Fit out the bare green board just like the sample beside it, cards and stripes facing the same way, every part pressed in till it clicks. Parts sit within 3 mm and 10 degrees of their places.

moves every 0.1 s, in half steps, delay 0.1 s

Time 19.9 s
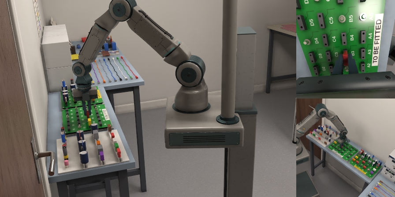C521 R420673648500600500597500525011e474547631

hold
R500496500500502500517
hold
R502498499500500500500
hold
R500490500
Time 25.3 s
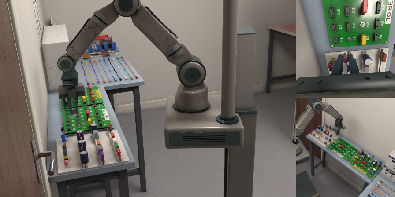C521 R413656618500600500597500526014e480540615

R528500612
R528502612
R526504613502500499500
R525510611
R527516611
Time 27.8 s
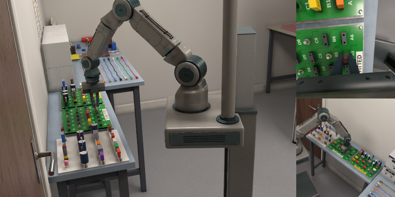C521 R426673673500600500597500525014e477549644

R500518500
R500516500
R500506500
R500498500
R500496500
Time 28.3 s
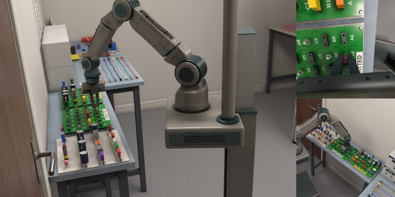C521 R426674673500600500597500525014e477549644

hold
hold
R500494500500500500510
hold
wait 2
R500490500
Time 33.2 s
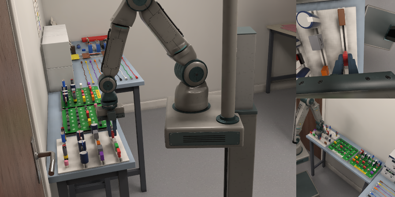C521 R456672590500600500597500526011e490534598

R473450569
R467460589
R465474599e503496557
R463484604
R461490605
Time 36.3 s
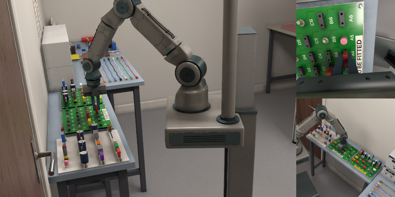C521 R429673662500600500597500525011e478546639

R500506500
R500498500
R500496500
hold
hold
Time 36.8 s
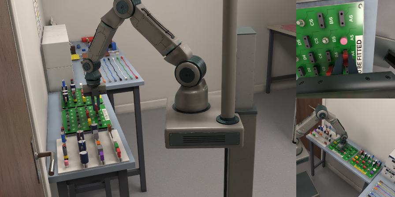C521 R429673662500600500597500525011e479546638

R500496500500500500514
hold
hold
hold
R500490500
R502470499
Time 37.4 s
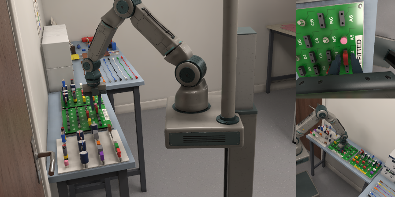C521 R429673662500600500597500525025e479545638

R508458483
R516460456
R523470429
R531480407
R536486399
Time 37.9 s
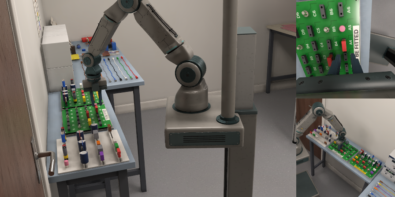C521 R431664654500600500597500525025e485539632

R537490396
R535494397
R535498397e525480458
R537500396
R537500396
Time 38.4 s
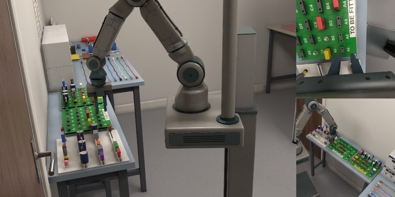C521 R441662628500600500597500525025e492532619

R536500394
R535502395498498501500
R535504397
R537504396
R536508399
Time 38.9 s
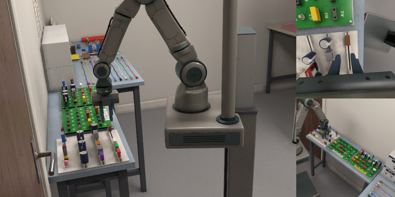C521 R451662601500600500597500525025e497529606

R534512404
R527518423
R518524451
R509524476
R503514492
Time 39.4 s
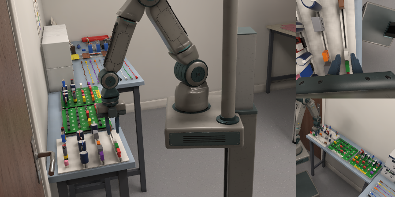C521 R458666580500600500597500525025e498530595

hold
R500500500
hold
hold
R500518500
R501534502500498500500
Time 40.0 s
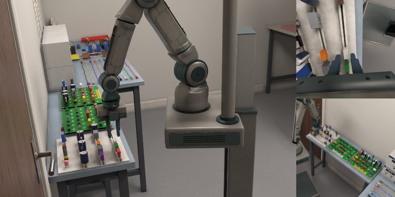C521 R459668579500600500597500525025e497531593

R498538501
R498530501
R500516500
hold
hold
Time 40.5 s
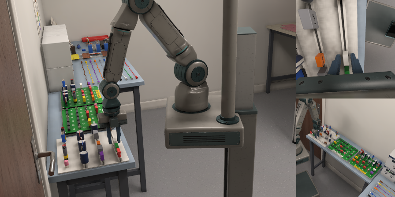C521 R459675579500600500596500526025e491535591

R503500501500500500475
hold
R500500500
hold
R500496500
R499480503
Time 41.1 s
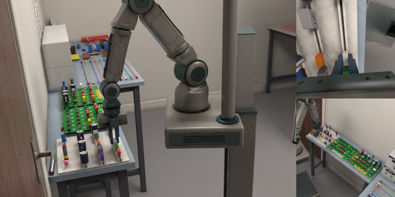C521 R459675579500600500596500526012e491535591

R497462508
R487450530
R475448557
R463456580
R458468593
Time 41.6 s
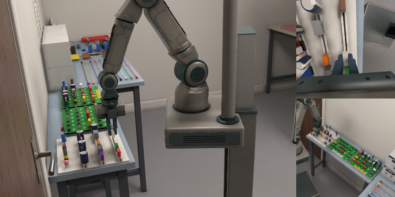C521 R456666584499600500596501526012e497530597

R457478600
R456486603
R454494603
R453498602502502499500
R453500602
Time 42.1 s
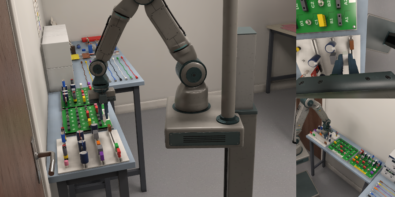C521 R445661610500600499596500526012e495530610

R453500602e473518553
R456500603e472520556
R456500603
R455500601
R453500602
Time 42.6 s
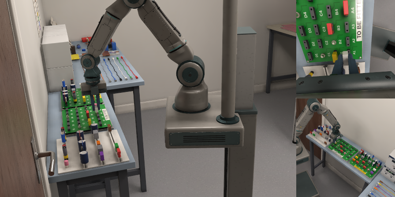C521 R432661636500600500597500525012e488535623

R454500603
R454502603500502500500
R455504601
R455506601
R457510596
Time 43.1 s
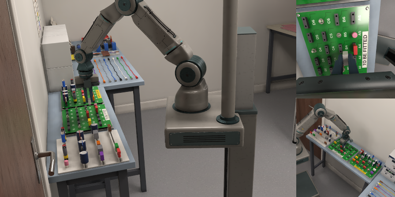C521 R420661662501600499597499525012e480543636

R460514588
R471522563
R484526538
R493520514
hold
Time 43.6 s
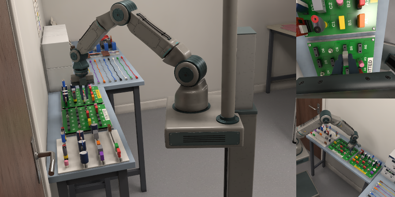C521 R412666681501600499597500525012e473555647

hold
R500500500
hold
hold
R500508500
R500516500
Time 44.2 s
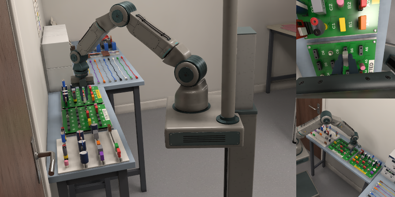C521 R411667682500600500597500525012e473556647

R500518500
R500516500
R500514500
R500514500
R500516500
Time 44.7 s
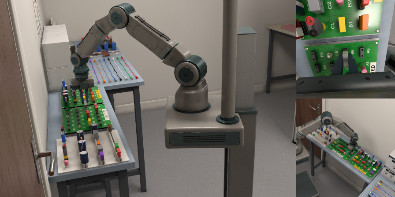C521 R411671682500600499597500525012e471558648

R500522500
R500524500
R500526500
R500524500
R500516500
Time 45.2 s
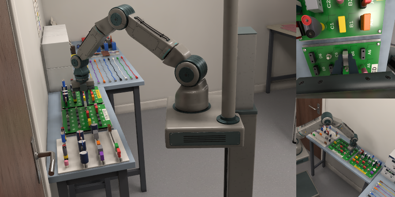C521 R411673682500600500597500525012e470559649

R500508500
R500500500
R500498500
hold
hold
R500498500500500500513
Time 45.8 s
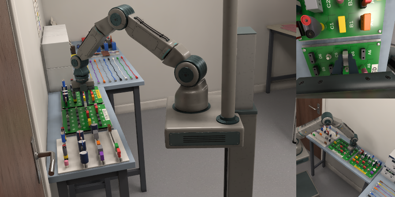C521 R411673682500600499597500525012e471559648

hold
hold
hold
R500488500
R501470497
R505458482
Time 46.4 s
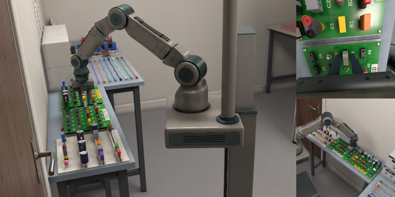C521 R411672682500600499597500525025e471558648

R513460455
R522468425
R527476407
R529484398
R530490395500500500500
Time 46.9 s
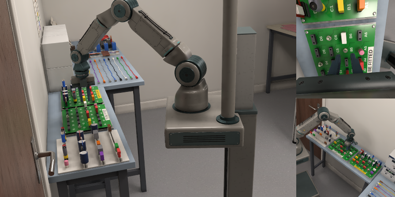C521 R415663668500600500597500525025e476548639

R530494395
R532496394e523470453
R530500395
R530500395
R529500393
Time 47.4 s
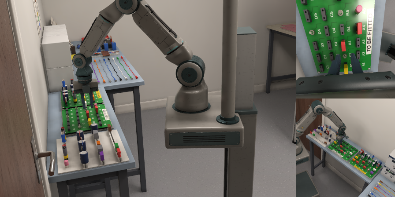C521 R423662641500600500597500525025e482539626

R529500393
R530500395
R530500395
R530500395
R530500395
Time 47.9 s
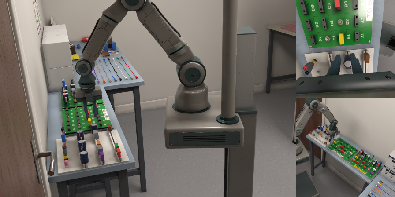C521 R431662614500600500597500525025e487535612

R532502394
R530506395
R529508398498498501500
R527512403
R524518421
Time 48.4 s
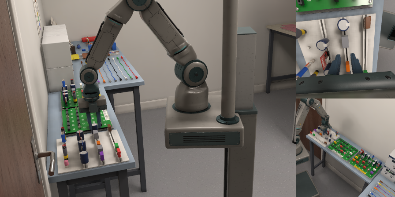C521 R439663587500600500597500525025e491534598

R514524448
R507522475
R501514493
R501506497
hold
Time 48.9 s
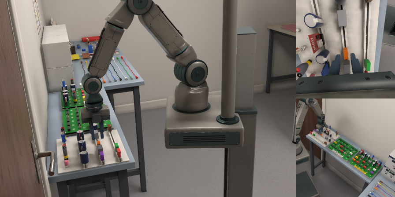C521 R443668575500600500597500526025e490536591

hold
hold
R500516500
R500534500
R500540500
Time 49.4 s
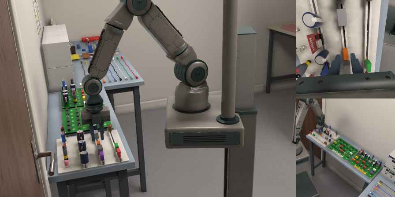C521 R443670574500600500597500526025e489537591

R500530500
R501516502
hold
hold
hold
R500500500500500500475
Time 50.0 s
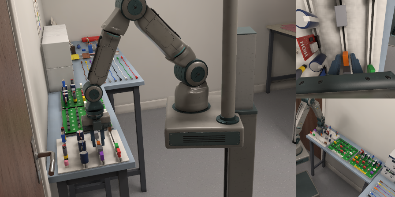C521 R443675575500600500597500526025e484540589

hold
hold
hold
R500488500
R501470502
R498448516e529470526
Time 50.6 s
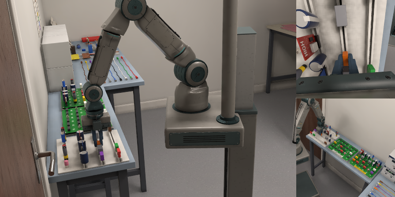C521 R443675575500600500597500526012e485540589

R497434543e536462543
R493436573e537464554
R492450595e529472557
R490468607502502499500e516482556
R488482612e506490552
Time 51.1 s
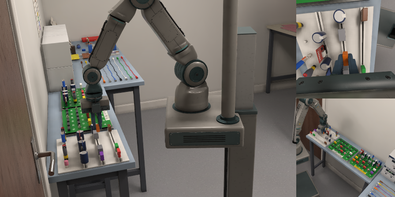C521 R441661588499600499597501526012e493532600

R487496615
R489504614
R489512610
R490522605
R491530585
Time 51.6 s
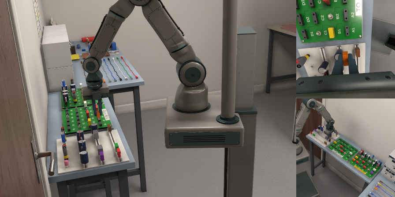C521 R438659617500600500597500525012e492531614

R495536553
R497532523
R499518507
hold
R500500500
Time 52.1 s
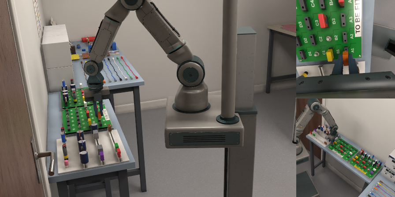C521 R437667629500600500597500525012e486535620

R499500498
hold
hold
R503508501
R503516501
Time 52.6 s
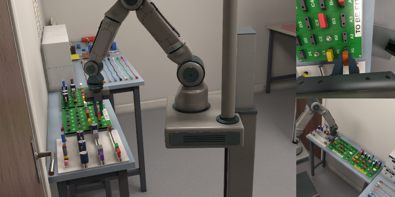C521 R437667629500600500597500525012e486535620

R503518501
R502514499
R502514499
R500514500
R500516500
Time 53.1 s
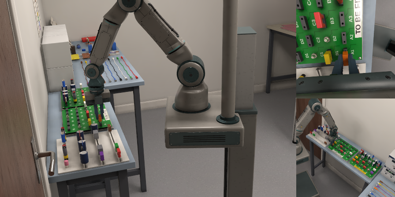C521 R437671629500600500597500525012e483537620

R500520500
R500522500
R500524500
hold
hold
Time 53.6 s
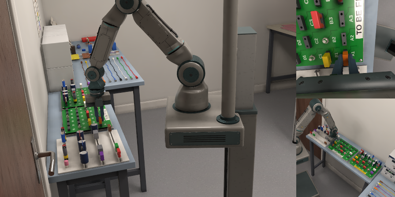C521 R437673629500600500597500525012e481539621

R500506500
R500498500
R500496500
hold
hold
R500496500500502500512
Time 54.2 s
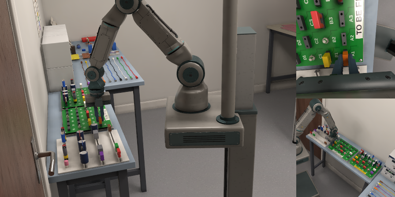C521 R437673629500600500597500525012e482539621

hold
R500496500500500500500
hold
R500490500
R501470497
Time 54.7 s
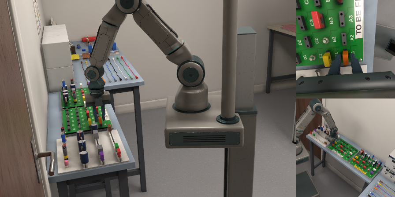C521 R437673629500600500597500524024e482538621

R507458482
R517458455
R527468427
R532476409
R537484401
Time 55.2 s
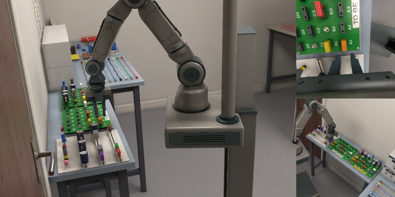C521 R440664621500600500597500524024e490533615

R539490395
R539494395
R537496396
R538500398499498498500
R537502396
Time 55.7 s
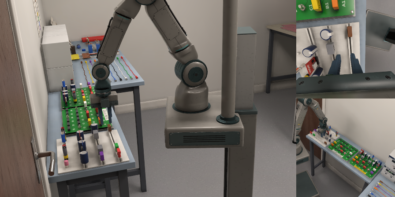C521 R450661595500600500597500524024e498529602

R539502395
R539504395
R538508398
R534512404
R529518422
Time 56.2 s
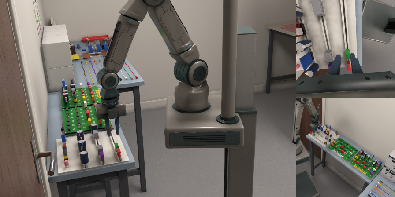C521 R460662568500600501597500525024e502529589

R519524450
R509524476
R500514491e488508499
Re492502506
R501500502498500501500
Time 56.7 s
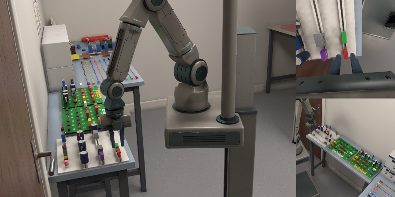C521 R465667556500600501597499525024e501533581

hold
R500500500
hold
R498510501
R501528502
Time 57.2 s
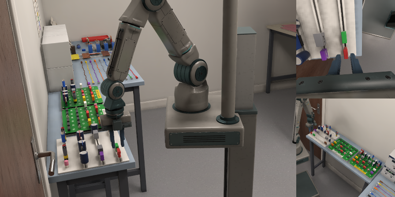C521 R465668556500600500597500525024e501533582

R501538502
R501534502
R501522502
hold
R500504500
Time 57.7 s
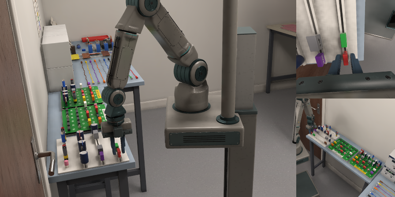C521 R465675556500600500597500525024e496537579

hold
R500500500
R500498500500498500476
hold
R500500500500500500500
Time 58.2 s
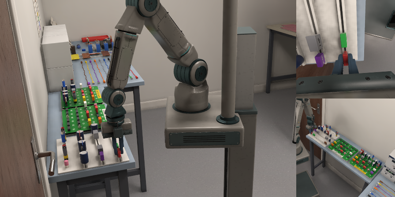C521 R465675556500600500597500526011e496537578

hold
R500488500
R500468500
R496446511
R491430528
R480430555
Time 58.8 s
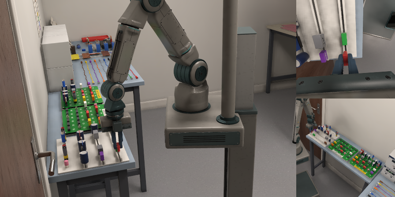C521 R464667557500600500597500526011e500533581

R473444582
R466466600
R461484609
R461494611
R461498611
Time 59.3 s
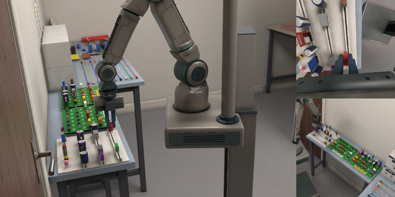C521 R456657580500600499597500526011e505527597

R461500611503502501500
R462500611
R462500611
R460500612
R461502611
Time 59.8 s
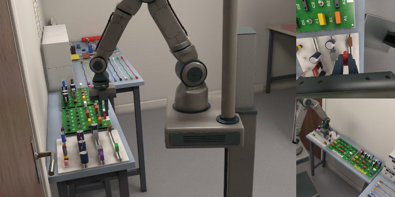C521 R446657609500600500597500525011e500527608

R461504609
R462512607
R465524603
R473536582500502500500
R482542549
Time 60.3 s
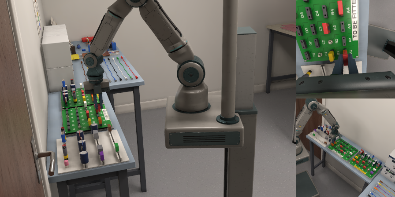C521 R436660636500600500597500525011e491532619

R491536519
R497520503
hold
hold
hold
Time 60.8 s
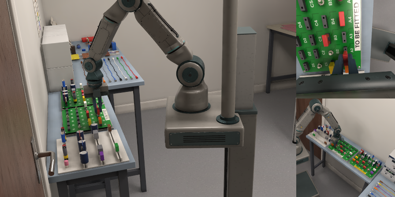C521 R434666640500600500597500524011e484537624

R500508500
R500514500
R500518500
R500516500
R500514500
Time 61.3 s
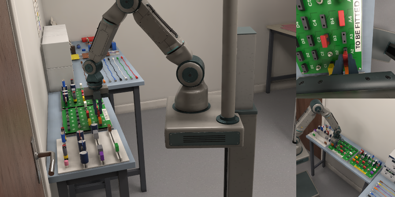C521 R434669640500600500597500524011e483538624

R500514500
R500516500
R500518500
R500516500
R500516500
